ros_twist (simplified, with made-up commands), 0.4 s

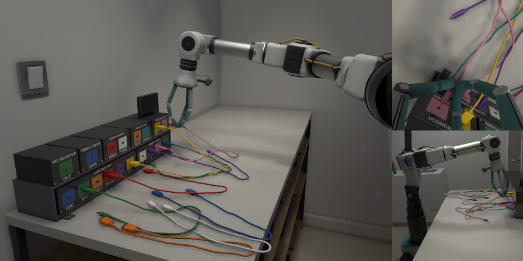R 687 -469 125, 20 0 -98, 0 100 0, 1, tips 0 -12 199, 3 1 199, -5 2 200. Base. Camera 199 548 393, 37 -89 -25, -93 -38 -1

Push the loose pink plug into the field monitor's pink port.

twist: {linear: {x: 0.023, y: -0.001, z: 0.001}, angular: {x: 0.00, y: 0.00, z: 0.00}}
gripper: {position: 0.003}
thumb: {thumb_x: 0.000, thumb_y: 0.000, thumb_z: 0.000}
index: {index_x: 0.000, index_y: 0.000, index_z: 0.000}
middle: {middle_x: 0.000, middle_y: 0.000, middle_z: 0.000}
cmd_vel: {linear: {x: 0.000, y: 0.000}, angular: {z: 0.000}}
